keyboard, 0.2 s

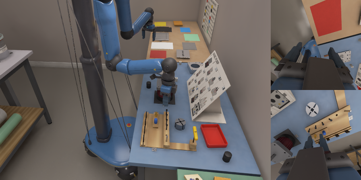R 150 673 815, 1 100 0, -41 1 -91, 26. L 101 648 1676, 0 100 0, 82 0 -57, 94. Base. Camera 1650, -2 59 81, 100 3 0

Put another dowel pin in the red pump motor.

R> a4 f12 s45 e8
